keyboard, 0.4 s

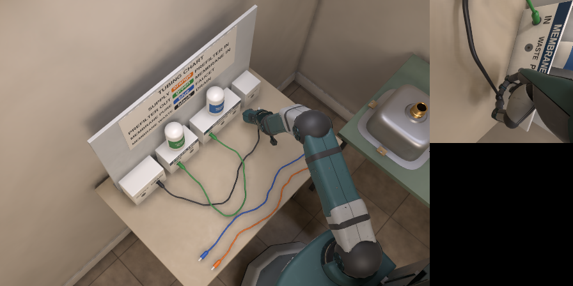R 187 1468 807, 40 66 64, -91 32 25, 3, tips 17 32 107, 23 56 109, 6 45 63. Camera 2287, 1 91 42, 100 -1 0

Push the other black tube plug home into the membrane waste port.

> a25 r2 s27 k1 q12 l9 x3
